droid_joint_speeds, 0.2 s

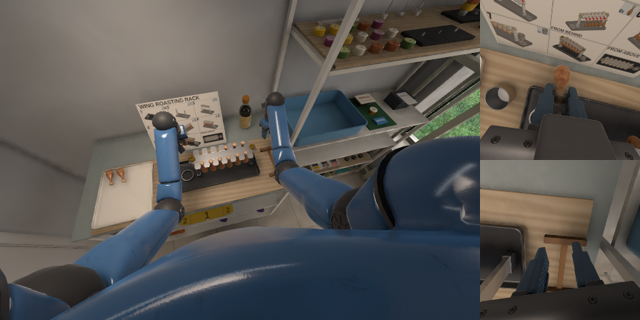R joints 9 31 79 0 -110 155, 602 -298 133, 0 0 -100, 27 -96 0, 36. L joints -8 25 95 -4 -101 11, 631 152 184, 34 2 -94, 7 -100 1, 21. Torso joints 765. Base. Head -14 60. Camera 95 -16 824, 48 -12 -87, -24 -97 0

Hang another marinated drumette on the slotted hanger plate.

[0.00, 0.00, 0.00, 0.00, 0.00, 0.00, 0.62, -0.67, -0.15, 0.20, -0.30, 0.19, 0.43, 0.79, 0.000, 0.000, 0.000, 0.00, 0.00, 0.00]
